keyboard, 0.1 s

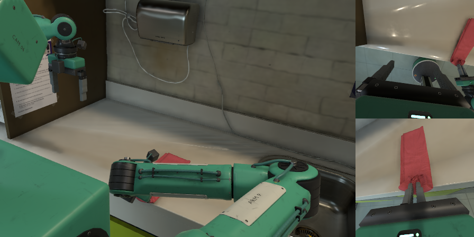R -63 569 694, 13 71 69, 90 21 -38, 9. L -330 344 883, 0 100 0, 90 0 -44, 110. Camera 606, 4 42 91, 100 -8 0

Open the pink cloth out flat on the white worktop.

R> l1 z16
